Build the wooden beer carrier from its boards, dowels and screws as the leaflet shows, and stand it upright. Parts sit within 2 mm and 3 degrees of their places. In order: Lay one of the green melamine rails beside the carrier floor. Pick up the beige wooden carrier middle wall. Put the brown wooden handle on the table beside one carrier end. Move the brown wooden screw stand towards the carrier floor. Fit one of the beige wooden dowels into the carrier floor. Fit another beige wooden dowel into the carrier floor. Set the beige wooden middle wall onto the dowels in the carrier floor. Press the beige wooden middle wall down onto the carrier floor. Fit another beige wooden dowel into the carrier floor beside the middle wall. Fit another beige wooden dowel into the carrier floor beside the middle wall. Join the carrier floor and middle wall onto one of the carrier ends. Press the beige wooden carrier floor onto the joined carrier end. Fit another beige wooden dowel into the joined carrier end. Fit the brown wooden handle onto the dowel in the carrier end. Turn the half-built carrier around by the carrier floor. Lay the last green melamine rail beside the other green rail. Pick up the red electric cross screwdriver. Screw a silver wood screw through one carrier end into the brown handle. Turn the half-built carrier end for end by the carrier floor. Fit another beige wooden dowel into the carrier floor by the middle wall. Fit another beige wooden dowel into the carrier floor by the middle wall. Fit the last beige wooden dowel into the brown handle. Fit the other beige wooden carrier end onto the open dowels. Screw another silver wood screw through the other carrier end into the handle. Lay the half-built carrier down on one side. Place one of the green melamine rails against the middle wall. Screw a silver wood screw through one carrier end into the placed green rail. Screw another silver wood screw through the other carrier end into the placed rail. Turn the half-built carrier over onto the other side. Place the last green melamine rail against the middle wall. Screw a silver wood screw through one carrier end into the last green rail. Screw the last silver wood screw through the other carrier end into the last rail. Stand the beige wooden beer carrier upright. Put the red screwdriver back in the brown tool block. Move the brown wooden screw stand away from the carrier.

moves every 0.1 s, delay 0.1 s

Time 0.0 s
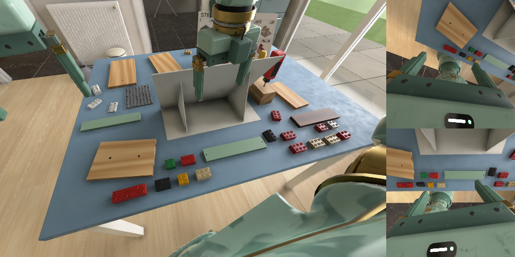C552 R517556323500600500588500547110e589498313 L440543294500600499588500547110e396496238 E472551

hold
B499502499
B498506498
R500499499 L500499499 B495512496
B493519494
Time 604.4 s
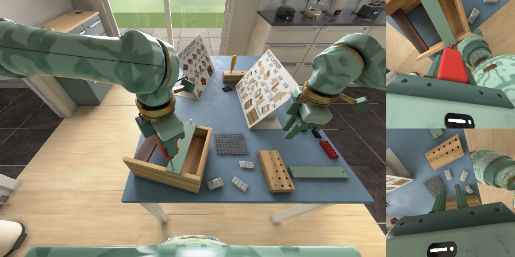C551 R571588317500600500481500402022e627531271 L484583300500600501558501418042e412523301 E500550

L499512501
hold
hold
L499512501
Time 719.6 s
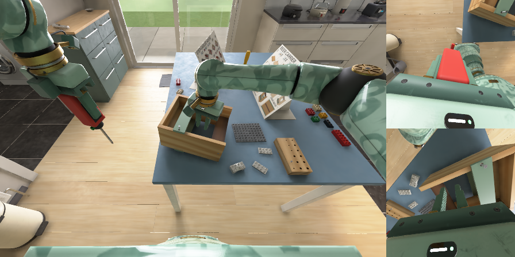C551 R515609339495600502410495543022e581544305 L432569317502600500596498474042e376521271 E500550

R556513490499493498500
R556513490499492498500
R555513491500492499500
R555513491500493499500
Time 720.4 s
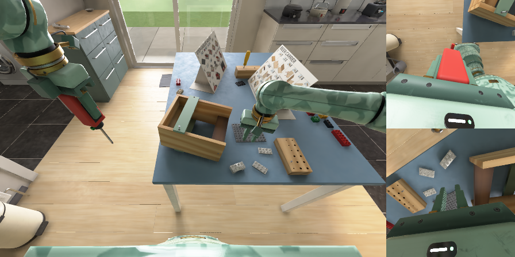C551 R558619332497600500403497524022e612548288 L432569317502600500596498474042e376521271 E500550

R555512491500493498500
R555512491499493499500
R554512491499493499500
R554512491500493499500
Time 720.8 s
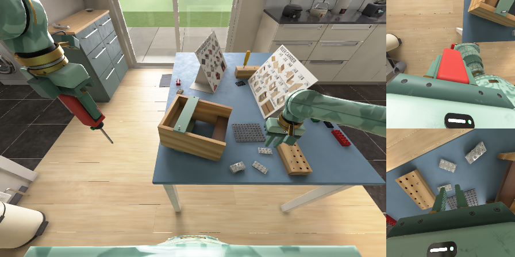C551 R581625329498600500401498514022e624550275 L432569317502600500596498474042e376521271 E500550

R554512491500492499500
R552515491500493499500e512498479
R548520492500494499500
R536524494500495499500
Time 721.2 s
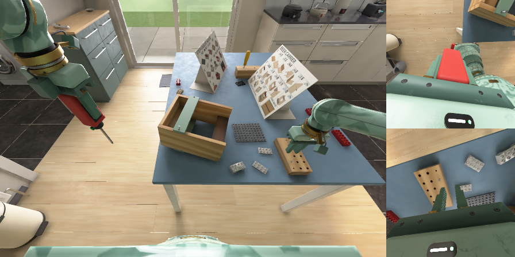C551 R606632325499600500400499502022e631550263 L432569317502600500596498474042e376521271 E500550

R519527496
R506521499
R500510500
hold
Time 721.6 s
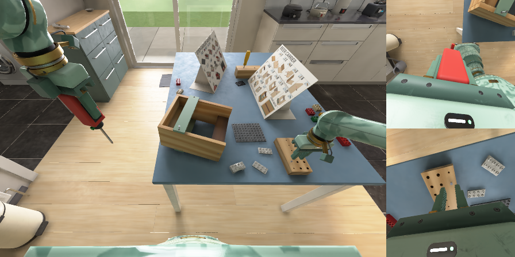C551 R610641324500600499400500500022e630553262 L432569317502600500596498474042e376521271 E500550

hold
hold
R500510499
R499519499501500500500
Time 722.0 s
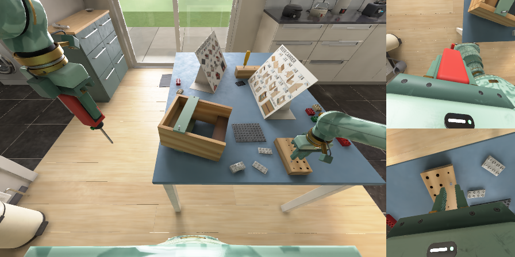C551 R610642324500600500400500500022e630554263 L432569317502600500596498474042e376521271 E500550

R499522499
R500517499
R500510499
hold
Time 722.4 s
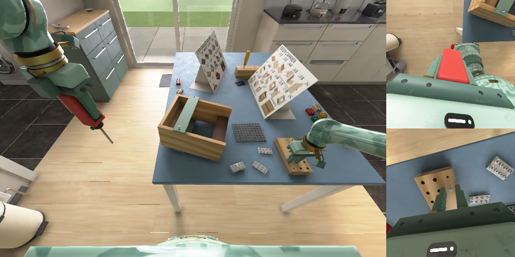C551 R610649324500600500400500500022e629557264 L432569317502600500596498474042e376521271 E500550

hold
hold
R501500500500500500478
hold
hold
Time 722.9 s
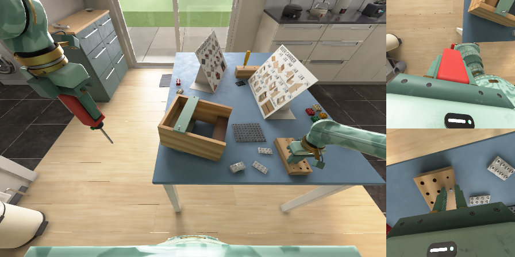C551 R610650324500600500400500500006e629557264 L432569317502600500596498474042e376521271 E500550

R499499499
hold
hold
hold
R500488500
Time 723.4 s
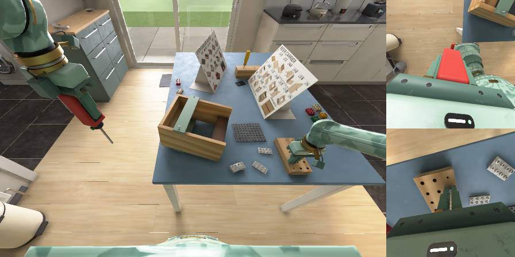C551 R610650324500600500400500500006e629557264 L432569317502600500596498474042e376521271 E500550

R500475500
R498465499500499500500
R494460498500497500500
R484457496499492500500
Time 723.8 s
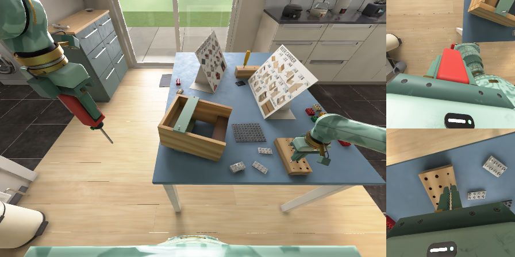C551 R610641324500600501400500499006e631554262 L432569317502600500596498474042e376521271 E500550

R475457494499487500500
R469456493499484500500e502484500
R467456492499483500500
R466456492499483500500
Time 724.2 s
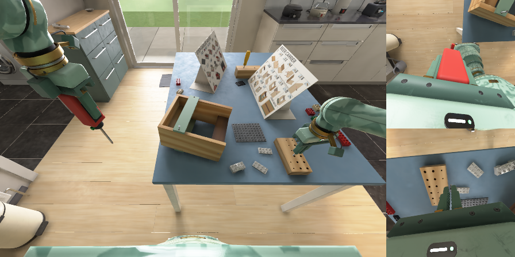C551 R601623322500600501402501483006e633547259 L432569317502600500596498474042e376521271 E500550

R466457492499482501500
R467456492499482501500
R467456492499483500500
R467457493499483500500
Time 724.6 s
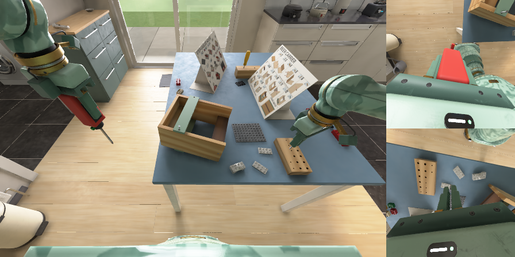C551 R587604319500600501409500458006e632542262 L432569317502600500596498474042e376521271 E500550

R468459493499484500500
R474466494500487500500
R480475495500490500500
R489486497499494501500
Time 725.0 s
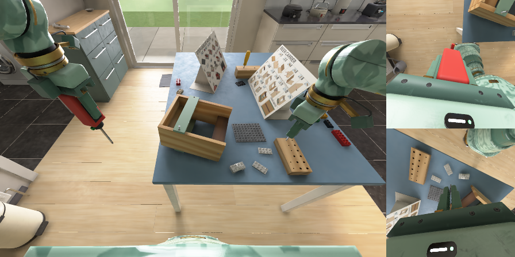C551 R575588316501600501420501439006e629537268 L432569317502600500596498474042e376521271 E500550

hold
hold
R500500499
hold
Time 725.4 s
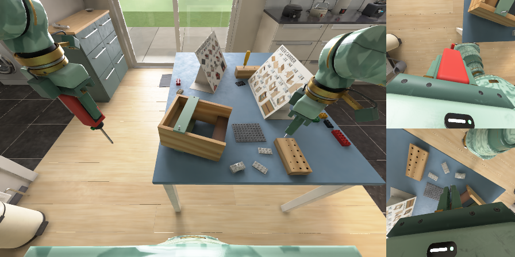C551 R572584315500600500424500435006e628535270 L432569317502600500596498474042e376521271 E500550

B497504499
B493509499
B488516500
B483522500
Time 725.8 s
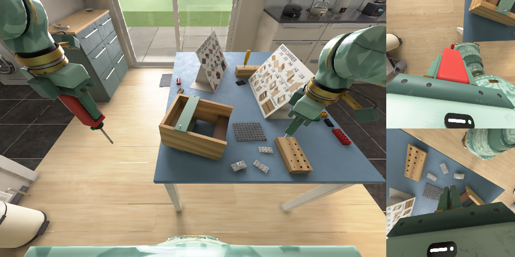C551 R571585315499600500424499435006e628535269 L432569317502600500596498474042e375521270 E500550

B478528500
B475532500
B473536500
B471538500
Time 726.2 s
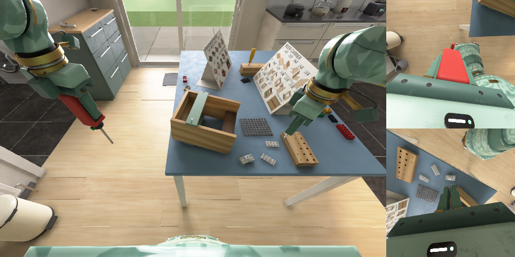C551 R572585315500600500424500435006e630535271 L432569317502600500596498474042e378521272 E500550

B470539499
B470539499
B471538500
B472535500
